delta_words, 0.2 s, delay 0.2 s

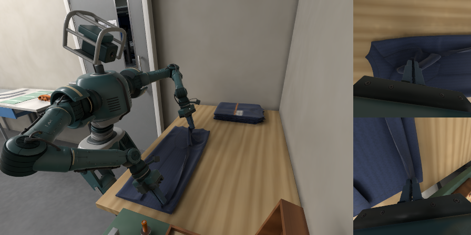R -91 568 509, 49 85 -19, 78 -53 -33, 4. L 62 498 988, 26 94 -20, -60 0 -80, 4. Base. Camera 1402, -2 40 91, 100 6 0

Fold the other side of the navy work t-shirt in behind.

R tipaway 0 close 4 L left 30 down 36 away 12 tipaway 0 open 2 B500500500
